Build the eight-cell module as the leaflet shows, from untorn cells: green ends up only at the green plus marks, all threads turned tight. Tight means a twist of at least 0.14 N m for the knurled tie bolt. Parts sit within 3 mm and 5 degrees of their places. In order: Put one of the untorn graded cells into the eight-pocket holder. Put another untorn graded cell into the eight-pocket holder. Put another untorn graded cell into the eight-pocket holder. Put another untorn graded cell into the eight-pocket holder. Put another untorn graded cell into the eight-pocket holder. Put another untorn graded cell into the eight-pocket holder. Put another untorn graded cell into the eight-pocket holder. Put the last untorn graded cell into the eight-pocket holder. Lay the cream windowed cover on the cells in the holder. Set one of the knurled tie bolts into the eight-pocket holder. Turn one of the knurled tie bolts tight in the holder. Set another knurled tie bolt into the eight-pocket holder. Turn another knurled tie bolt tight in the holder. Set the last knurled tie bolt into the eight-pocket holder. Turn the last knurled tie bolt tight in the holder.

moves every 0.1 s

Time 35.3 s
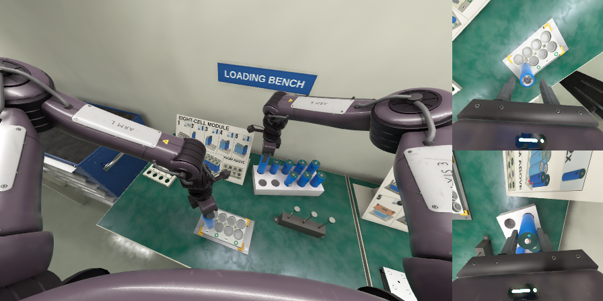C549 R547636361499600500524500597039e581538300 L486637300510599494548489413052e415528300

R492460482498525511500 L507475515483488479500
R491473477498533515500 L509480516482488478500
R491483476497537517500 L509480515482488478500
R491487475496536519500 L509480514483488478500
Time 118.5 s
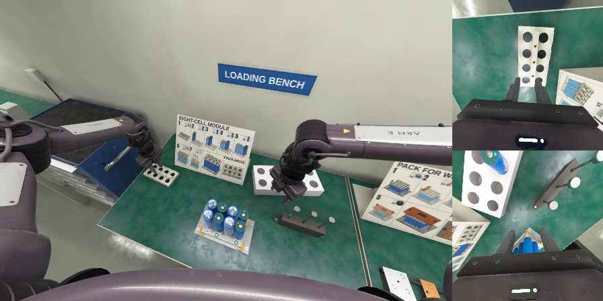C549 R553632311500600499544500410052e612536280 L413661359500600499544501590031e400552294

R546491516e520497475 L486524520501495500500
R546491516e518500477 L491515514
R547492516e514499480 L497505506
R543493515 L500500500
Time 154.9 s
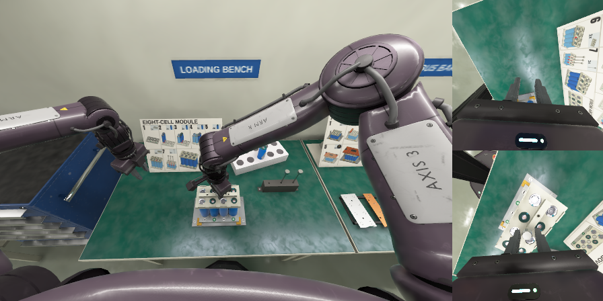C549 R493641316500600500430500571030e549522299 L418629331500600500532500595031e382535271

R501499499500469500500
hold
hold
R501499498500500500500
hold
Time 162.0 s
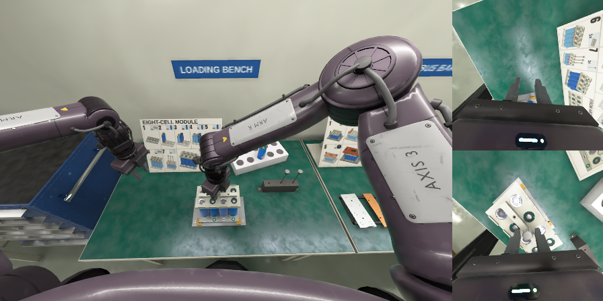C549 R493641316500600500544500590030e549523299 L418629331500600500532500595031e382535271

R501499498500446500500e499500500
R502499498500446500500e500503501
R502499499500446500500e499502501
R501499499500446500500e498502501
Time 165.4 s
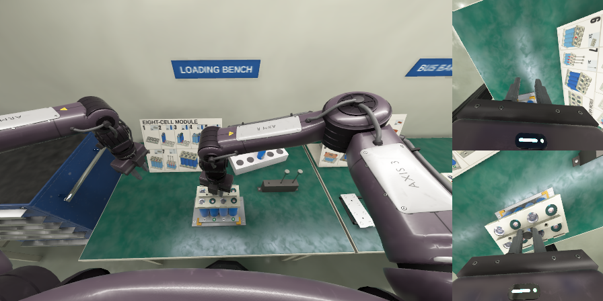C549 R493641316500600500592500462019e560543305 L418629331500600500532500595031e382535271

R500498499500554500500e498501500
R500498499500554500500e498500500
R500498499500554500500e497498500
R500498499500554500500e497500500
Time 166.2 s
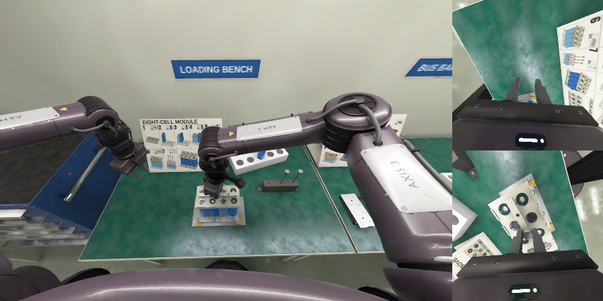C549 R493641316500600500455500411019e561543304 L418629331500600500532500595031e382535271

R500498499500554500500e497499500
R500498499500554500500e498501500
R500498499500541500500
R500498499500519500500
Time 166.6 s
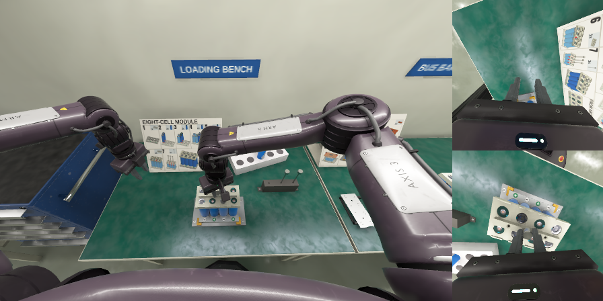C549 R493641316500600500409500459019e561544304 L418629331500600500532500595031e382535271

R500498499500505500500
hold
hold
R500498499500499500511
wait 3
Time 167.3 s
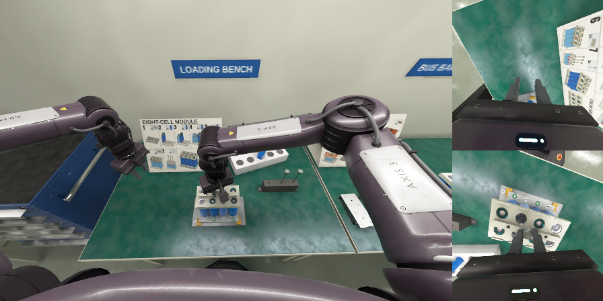C549 R493641316500600500408500461019e561545305 L418629331500600500532500595031e382535271

hold
hold
R502500499500487500500
R502500499500466500500
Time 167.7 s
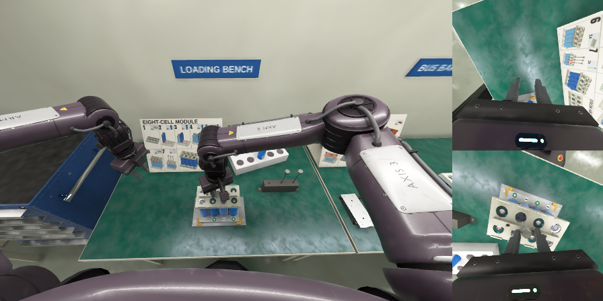C549 R493641316500600500411500453030e561544304 L418629331500600500532500595031e382535271

R501499498500451500500e494486499
R501499498500446501500
R501499498500446500500
R501500499501446500500e491483497
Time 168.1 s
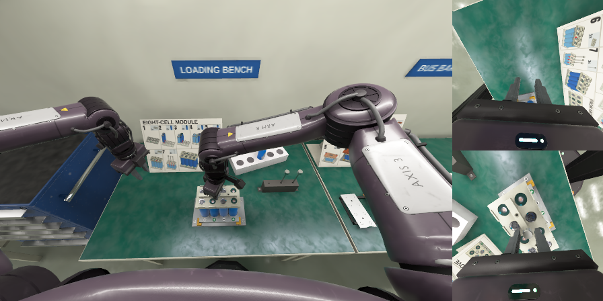C549 R493641316500600500470500405030e559539304 L418629331500600500532500595031e382535271

R501499499501446500500
R501499499500446500500
R501499499500446500500e490485496
R501499499500447500500
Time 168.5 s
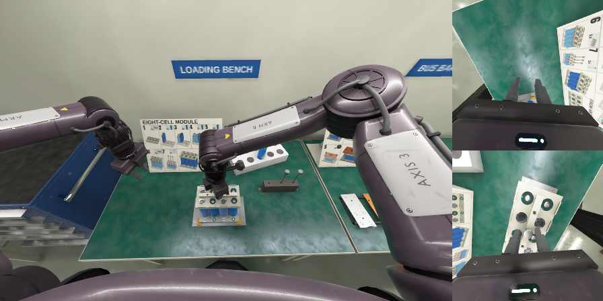C549 R493641316500600500550500413030e555531302 L418629331500600500532500595031e382535271

R501499498500446500500e488483494
R501499498500446501500
R501499499500446501500
R501499499500447500500e491492496
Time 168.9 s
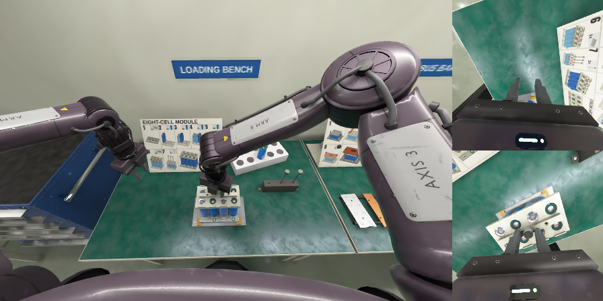C549 R493641316500600500597500478030e551524299 L418629331500600500532500595031e382535271

R502499499501446500500e496499499
R501500499501446500500e500502501
R501500499500446500500e498501500
R501499499500446500500e498500500
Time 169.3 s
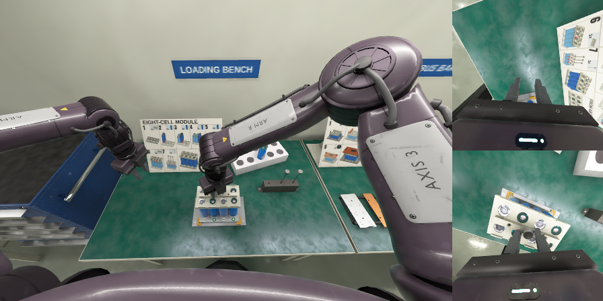C549 R493641316500600500583500556030e549523299 L418629331500600500532500595031e382535271

R501499499500447500500e499500500
R501499499500447500500e498501500
R501499499500446500500e499503501
R501499499500446500500e500502501
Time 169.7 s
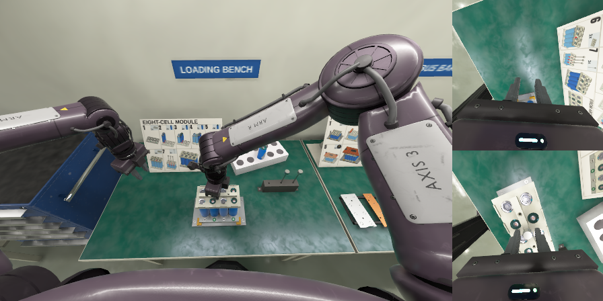C549 R493641316500600500515500599030e550523299 L418629331500600500532500595031e382535271

R501500499500446500500e500502501
R501500499500446500500e498500500
R501499498500446500500e499500500
R501499498500446500500
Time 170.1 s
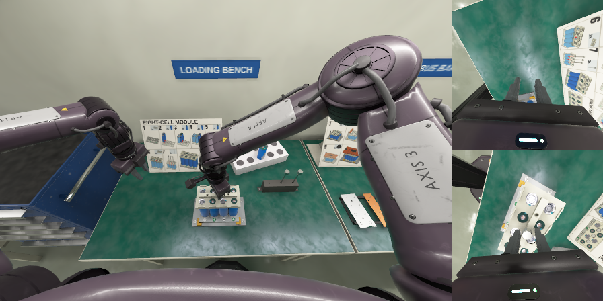C549 R493641316500600500438500578030e549523299 L418629331500600500532500595031e382535271

R501499499500458500500
R501499499500480500500
hold
hold
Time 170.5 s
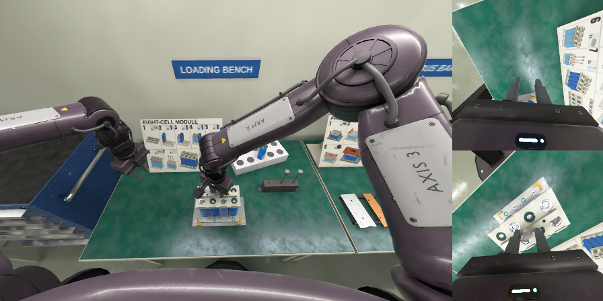C549 R493641316500600500413500549030e547520298 L418629331500600500532500595031e382535271

hold
R501499499500501501470
hold
R501499498500500500500
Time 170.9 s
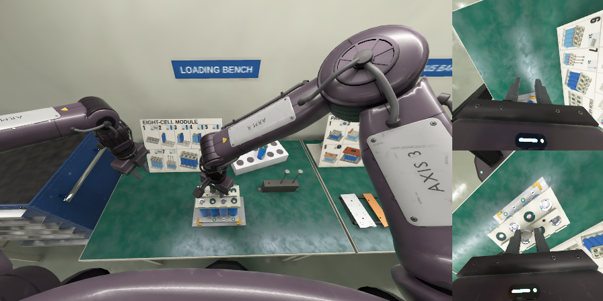C549 R493641316500600500413500550021e548520298 L418629331500600500532500595031e382535271

hold
hold
hold
R500500499500512500500
R500500499500532500500
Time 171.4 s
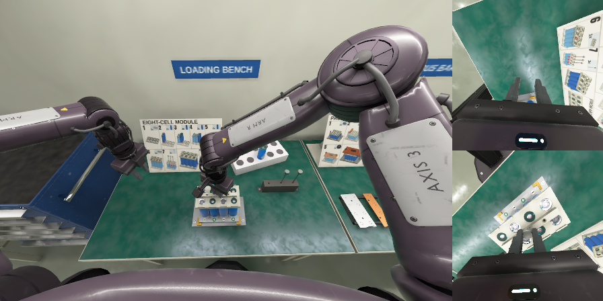C549 R493641316500600500417500556019e548521298 L418629331500600500532500595031e382535271

R500500499500546500500
R500500499500551500500
R500499499500552500500
R500499499500551500500
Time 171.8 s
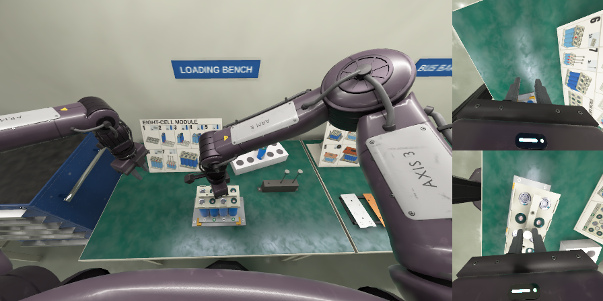C549 R493641316500600500475500597019e553527301 L418629331500600500532500595031e382535271

R500499499500552501500
R500499499500552501500
R500499499500551500500
R500499499500551500500
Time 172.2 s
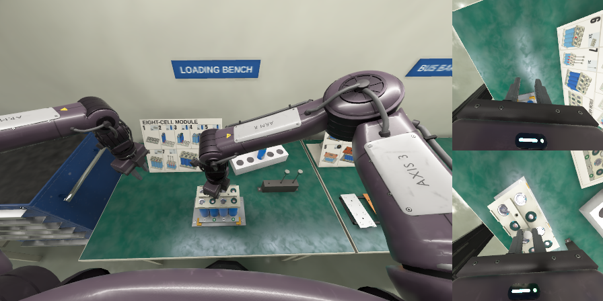C549 R493641316500600500550500587019e557535303 L418629331500600500532500595031e382535271

R500499499500552501500
R500499499500552501500
R500499499500551500500
R500499499500551500500e501511501
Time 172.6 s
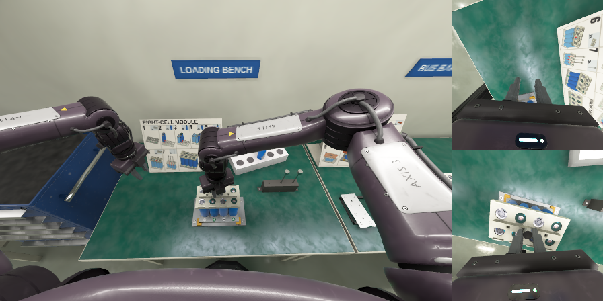C549 R493641316500600500597500526019e560542304 L418629331500600500532500595031e382535271

R500499499500551500500e498501500
R500499499500551500500
R500499499500551500500e498500500
R500499499500551500500e497499500
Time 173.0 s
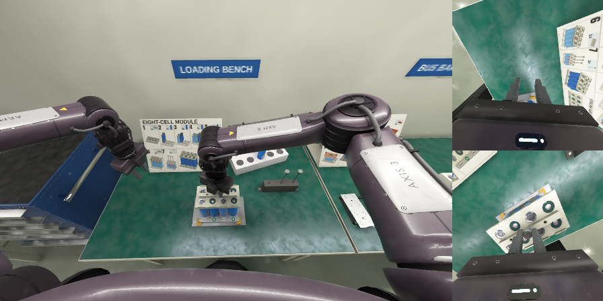C549 R493641316500600500587500450019e560543304 L418629331500600500532500595031e382535271

R500499499500551500500e498498500
R500499499500551500500e498501500
R500499499500551500500e498500500
R500499499500551500500e499501500
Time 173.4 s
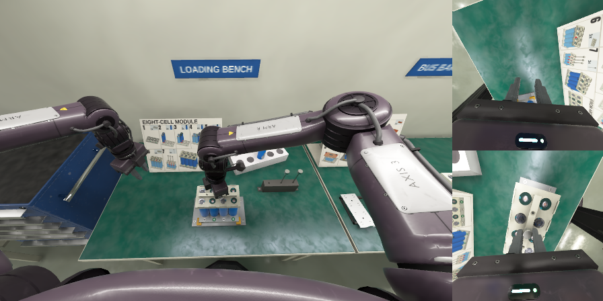C549 R493641316500600500527500404019e560543304 L418629331500600500532500595031e382535271

R500499499500551500500e498499500
R501499499500552500500e499501500
R501499499500552500500e499499500
R502499499500552500500
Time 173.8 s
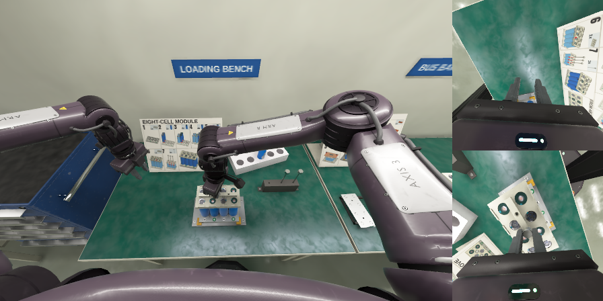C549 R493640316500600500452500412019e560542304 L418629331500600500532500595031e382535270

R502499498500546500500e502509501
R502499498500536500500e498500500
R501499498500525500500
R501499498500516500500e498499500
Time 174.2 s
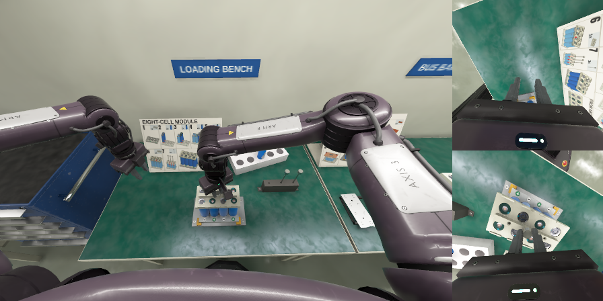C549 R493640316500600500413500450019e561543304 L418629331500600500532500595031e382535271

R500499499500510501500
R500499499500507501500
hold
R500499498500502500500
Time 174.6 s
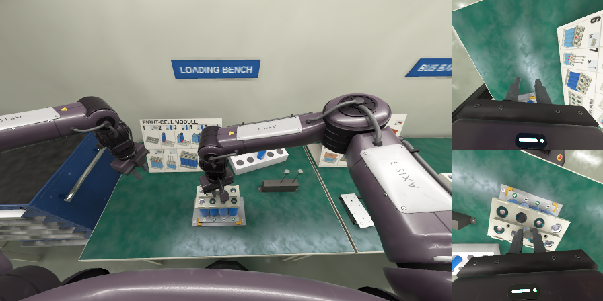C549 R493641316500600500409500459019e561544304 L418629331500600500532500595031e382535271

hold
hold
hold
R500499498500501500500
hold
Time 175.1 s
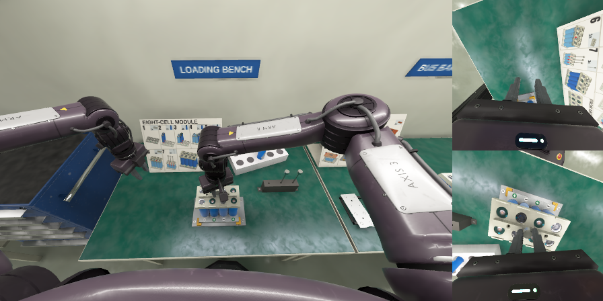C549 R493641316500600500408500461019e561544304 L418629331500600500532500595031e382535270

hold
R500499498500500501511
hold
hold
hold
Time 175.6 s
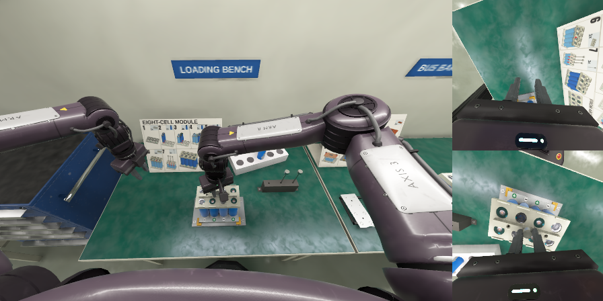C549 R493641316500600500408500461020e561544304 L418629331500600500532500595031e382535270

hold
R502500499
R502497499
R503483499
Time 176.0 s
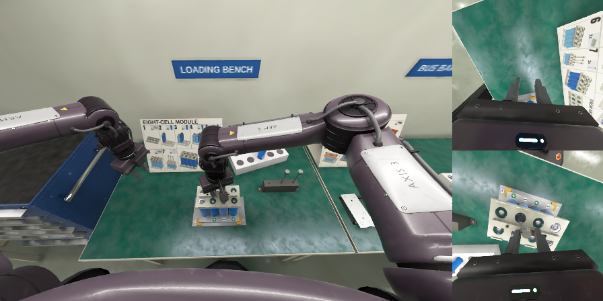C549 R493640316499600500408499461030e562544304 L418629331500600500532500595031e382535271

R506471500500498500500e503476497
R520476505500490500500e512468494
R536487511500479500500
R545496514500467500500
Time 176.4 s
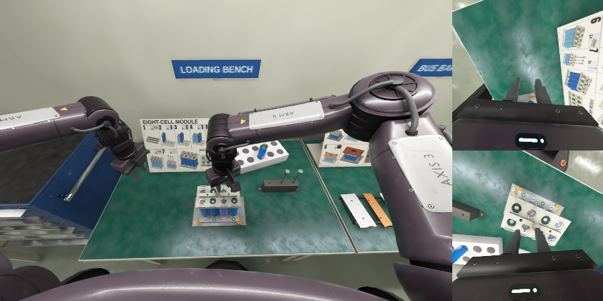C549 R502631319500600500415500447030e569533302 L418629331500600500532500595031e383535271

R547501515500459500500
R548503515501456500500
R546503515501455500500
R546502514500455500500
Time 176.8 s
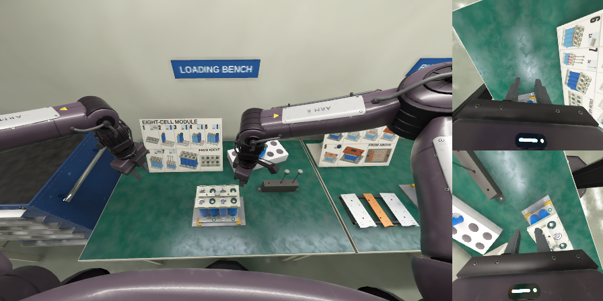C549 R521632326499600500465500406030e582529297 L418629331500600500532500595031e382535271

R546502514500455499500
R547502515501455499500
R547502516501455500500e525506490
R547502515500455500500e529515490
